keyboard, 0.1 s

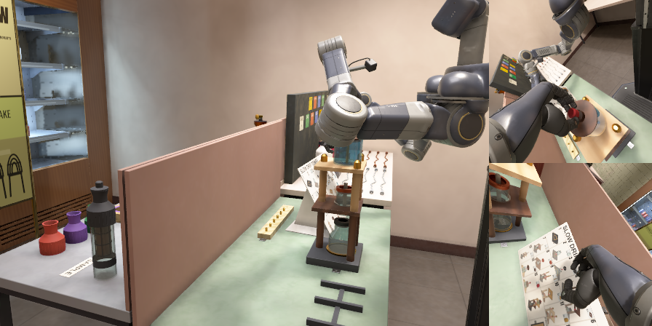R 367 278 1502, 0 100 0, -94 0 -33, 11, tips 18 29 107, 18 65 108, 6 43 74, -10 40 66, -22 39 59. L 321 122 1160, 0 100 0, -64 0 -77, 16, tips 15 -31 124, 24 -62 125, 6 -62 125, -10 -41 62, -22 -40 56. Base. Camera 559, 0 21 98, 100 -1 0

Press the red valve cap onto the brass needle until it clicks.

L> x3
